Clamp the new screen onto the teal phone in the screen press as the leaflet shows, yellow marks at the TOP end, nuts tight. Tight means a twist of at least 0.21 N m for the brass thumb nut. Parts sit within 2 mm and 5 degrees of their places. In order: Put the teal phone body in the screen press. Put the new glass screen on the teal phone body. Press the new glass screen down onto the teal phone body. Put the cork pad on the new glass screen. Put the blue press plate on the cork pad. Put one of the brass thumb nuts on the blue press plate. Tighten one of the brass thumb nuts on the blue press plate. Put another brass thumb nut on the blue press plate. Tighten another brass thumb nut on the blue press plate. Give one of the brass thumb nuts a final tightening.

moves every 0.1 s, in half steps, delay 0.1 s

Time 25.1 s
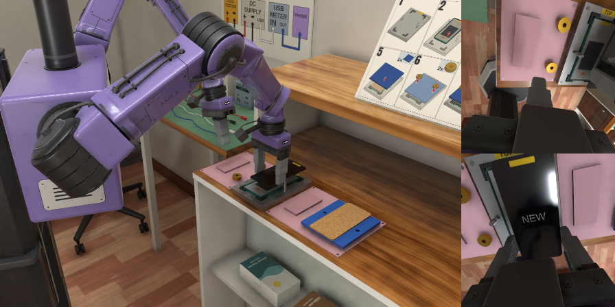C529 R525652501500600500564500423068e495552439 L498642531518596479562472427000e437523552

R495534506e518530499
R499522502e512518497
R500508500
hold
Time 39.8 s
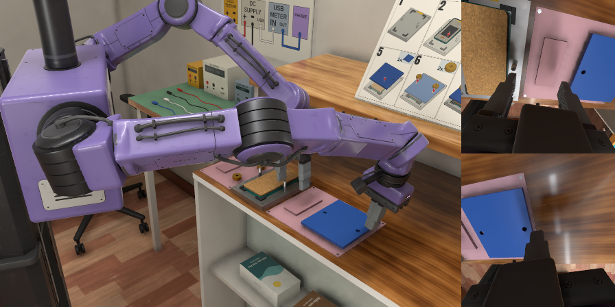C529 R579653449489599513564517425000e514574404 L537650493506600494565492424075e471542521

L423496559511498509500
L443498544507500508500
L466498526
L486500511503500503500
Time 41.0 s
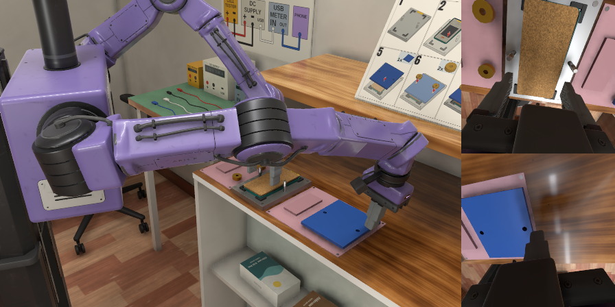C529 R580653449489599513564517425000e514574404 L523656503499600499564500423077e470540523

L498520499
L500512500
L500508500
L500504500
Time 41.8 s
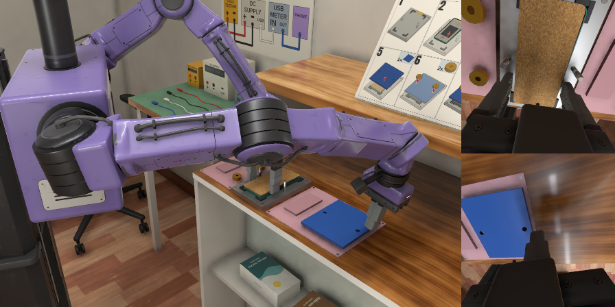C529 R579653449489599513564517425000e514574404 L523660503500600499564500423077e471542522

hold
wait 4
L500500500500502500500
hold
hold
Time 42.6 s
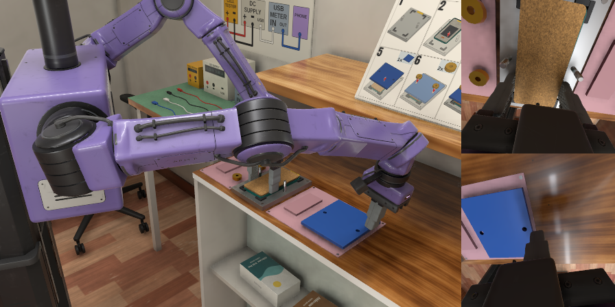C529 R579653449489599513564517425000e514574404 L523660503500600500564500423069e471542522

L500500500500502500500
hold
L500500500500500500510
hold
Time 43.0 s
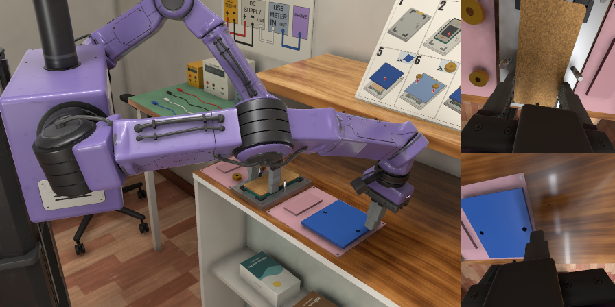C529 R579653449489599513564517425000e514574404 L523660503500600499563500422080e471542522

hold
hold
L500496500
L500484500
L501468498500500500492e487484509
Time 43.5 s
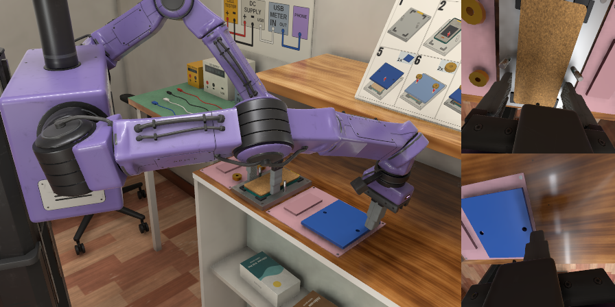C529 R580653449489599513564517425000e514574404 L523659503500600500563500423079e471542522

L511448490
L527440479497500497471
L556456459494500493500
L579484441491500491479
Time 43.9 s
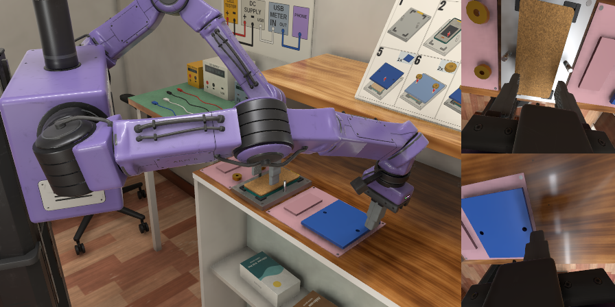C529 R579653449489599513564517425000e514574404 L526651501501600499563498423048e469539523

L593506430489500491500
L597512425487498490482
L594512428487498490500
L585512433489498491492
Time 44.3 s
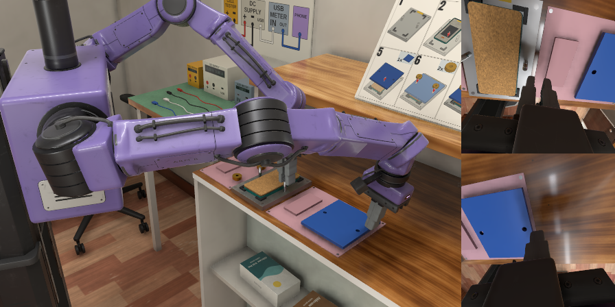C529 R580653449489599513564517425000e514574404 L542651489506600492563490423008e476550518

L568510447491500491500
L550508461494500493500
L530504478496500494500
hold
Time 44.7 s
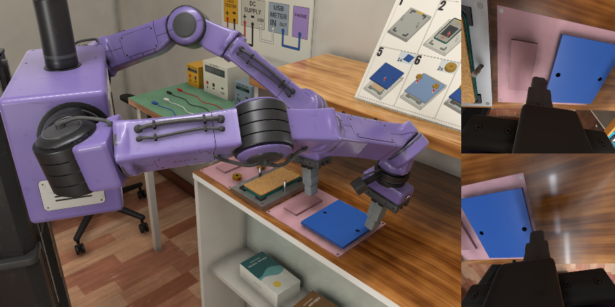C529 R580653449489599513564517425000e514574404 L554653479510599487563484424000e479559514

hold
hold
hold
R499510502 L503510499
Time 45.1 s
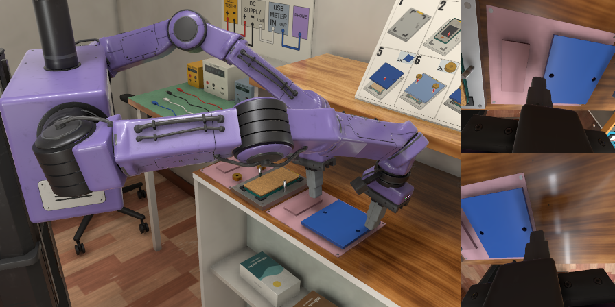C529 R579653449489599513564517425000e514574404 L554653479511599487563483424000e479559514

R498522504502502501500 L503522497
R496530505 L502532495500498500500
R496532505 L502534495
R497532503 L502532496
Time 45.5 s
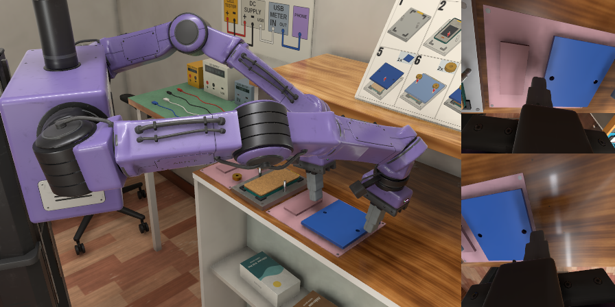C529 R579658449489598514563518424000e514577405 L555658478511599487564483425000e480563513

R499532502 L500532500
R500526500 L499526502
R500520500 L500520500
R500512500 L500514500
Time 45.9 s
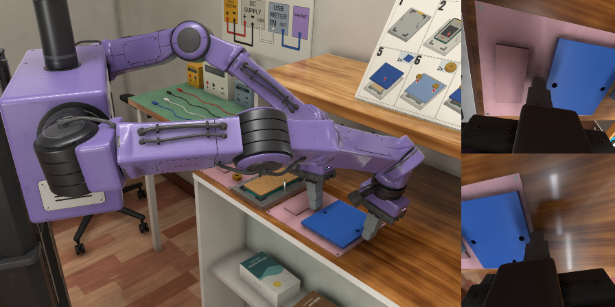C529 R579663449489598514563518424000e515580406 L555662478511599487564483425000e481566512

R499508502500500500500 L501508498
R498504504 L502504496e503510508
R495502506 L505502494e504514506
R492500507 L508500493e504516506
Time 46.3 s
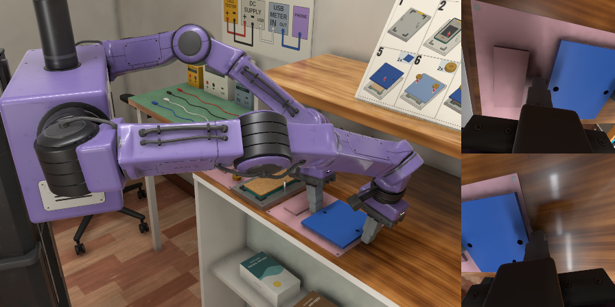C529 R579664450489598514563518424000e515581407 L555664478511599487564483425000e482568513

R491500509 L508498493e503514503
R493496506 L505498494
R496494505 L504494495
R496482505 L502482495
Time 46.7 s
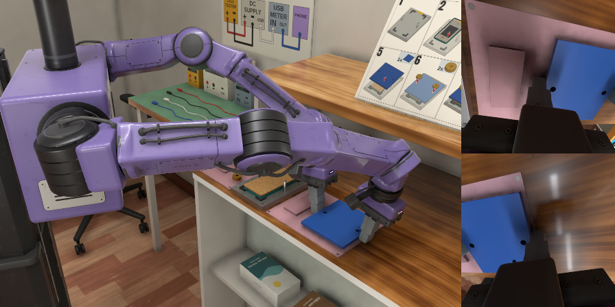C529 R578663451489599513563517424000e515579406 L556664477511599487564483425000e482570513

R496468505e501486487 L502466496
R495448506 L501446498
R491434511 L497434503
R475438531 L481436522
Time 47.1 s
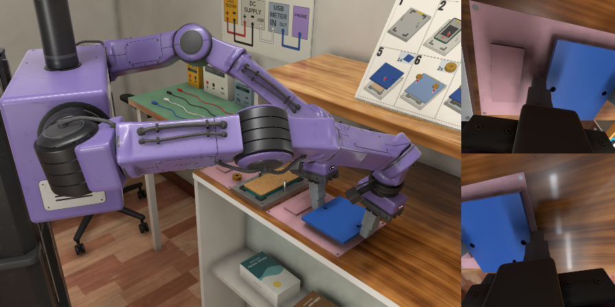C529 R578656451489599513563517424000e514575404 L556656477511599488564484425000e481564514

R454452554 L461452544
R435472576 L440472565
R425486589 L429486580
R418496595 L423492584
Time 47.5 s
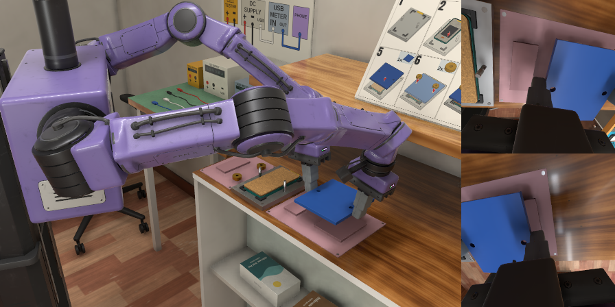C529 R571650459489599513563517424000e513567405 L549650486511599488564483425000e476551523

R415498596 L421496587
R415498596e490478537 L421498587
R415498596 L421498587
R417498596 L422498585
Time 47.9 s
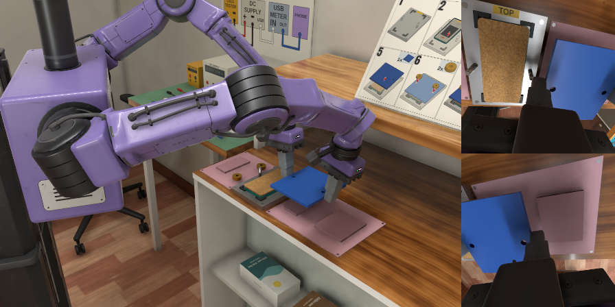C529 R556650477489599513563517424000e511562412 L534650504511599487564483425000e469541534

R420498594 L425498584
R426498585 L433498575
R437500572 L443500562
R455508552 L460508541
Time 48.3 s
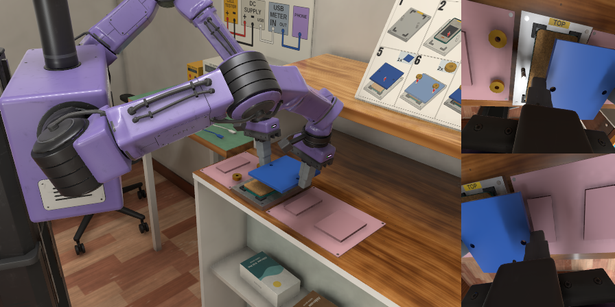C529 R545650490489599512563516424000e508560421 L523650517511599487564483425000e461535543

R470516533 L477516522
R484516517 L491514509
R491510509
hold
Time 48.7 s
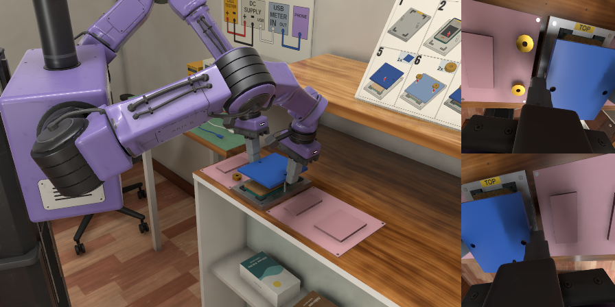C529 R540652495489599513563517424000e508561423 L518653522511599488564484425000e460535545

hold
hold
hold
R496504505 L502504496
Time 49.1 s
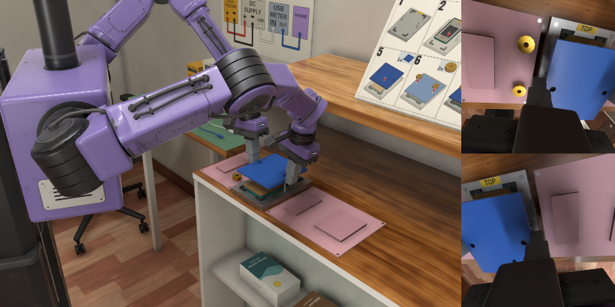C529 R540652495489599513563517424000e508561424 L518653522511599488564484425000e460535545

R495508506502502501500 L502508496498502499500
R493512506 L502510496
R496510505 L503510497
R496510505 L503508497
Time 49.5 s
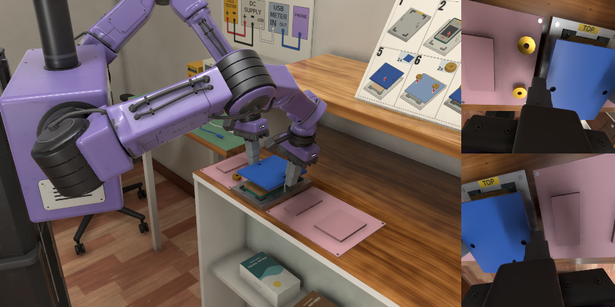C529 R540654495489599513563517424000e508562424 L518654522510599487563484424000e461536545

R496508505 L502506495
L502504495
hold
hold
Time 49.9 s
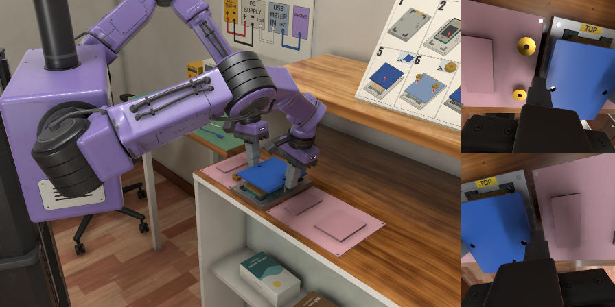C529 R540655495489599513563517424000e508562424 L518656522510599487563484424000e461537545

hold
R496506505 L502504496
R496514505 L502512496
R496520505e505518498 L502516496
R496518505 L504516495
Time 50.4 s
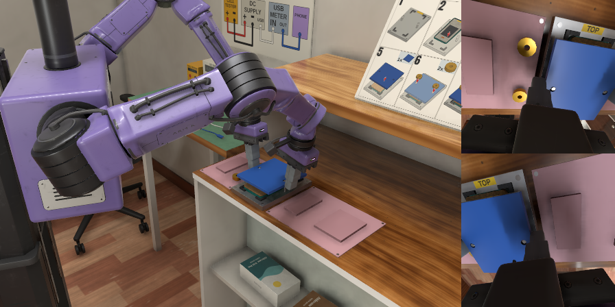C529 R540657495489599513563517424000e508564424 L518657522510599487563484424000e462538545

R496514505 L504512495
R496508505 L504510495
R496506505
L502502496
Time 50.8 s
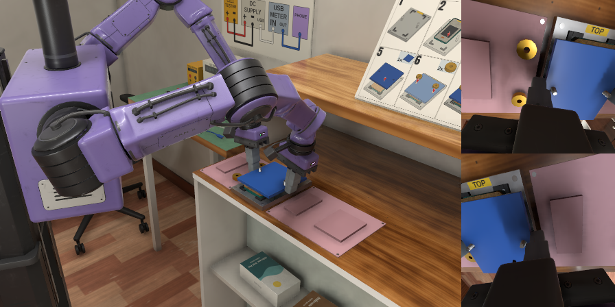C529 R540659495489599513563517424000e509565424 L518660522510599487563484424000e464539545

hold
R497500503 L499500497
R500500500 L497500501
R502498495 L493498506
R507484490 L489484510
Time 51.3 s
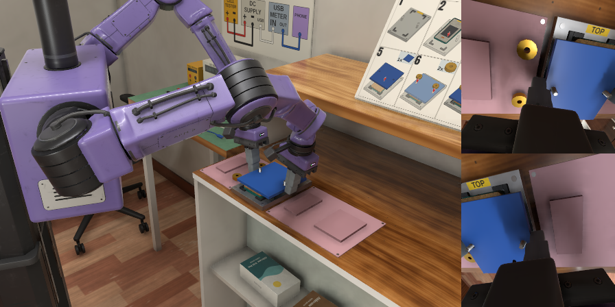C529 R540660495489599513563517424000e509566424 L518660522511599487563483424000e463539545

R513468482502500501511 L484468515500496500510
R520452461498500499500 L482456511502476501508
R525448435496500498531 L475458506505452504518
R529452406494500495500 L473468497505424509500e485452427
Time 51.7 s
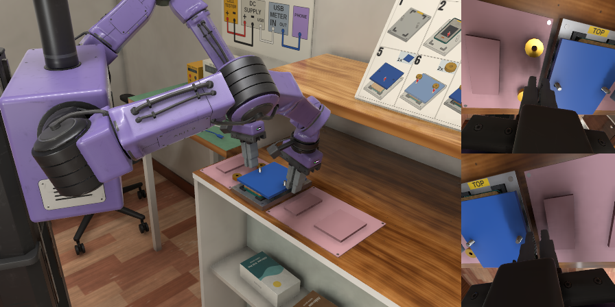C529 R543653489490599513563516424031e509560419 L515654524512599489572484433018e459533543

R530462386492500494519 L474478490506404511510e494460407
R529470377492500494500 L473486486505394513500e499470401
R529472377490500493519 L474488484504392515511e500480403
R530472375490498493500 L472490483502392514500e498488416
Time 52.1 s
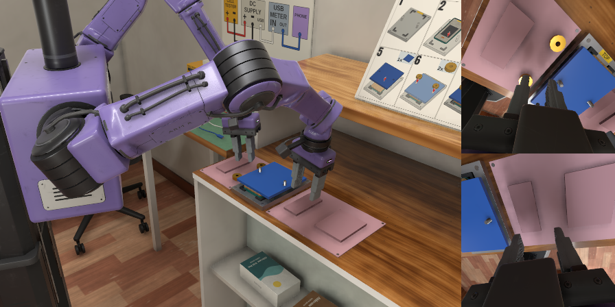C529 R548647469494599509563511423069e508552405 L510650522508600498599492486039e457527527

R529472377490498493518 L472492483500398515503
R528472379490500493500e484474423 L478500486500420511500
R526474389490500493507 L487508490499446508500
R521480409492500494500 L494510495498472504500
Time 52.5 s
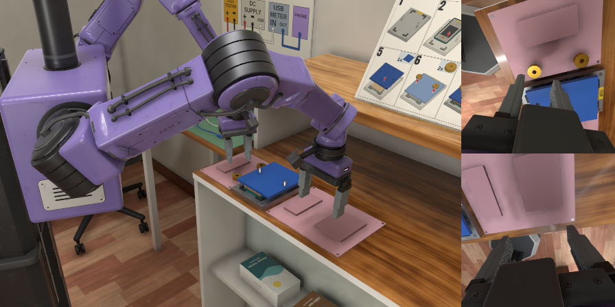C529 R553642450497600504564505423094e505546391 L506650520501600501594499534042e457526517

R516486435
R510492463496500498500
hold
L500500500
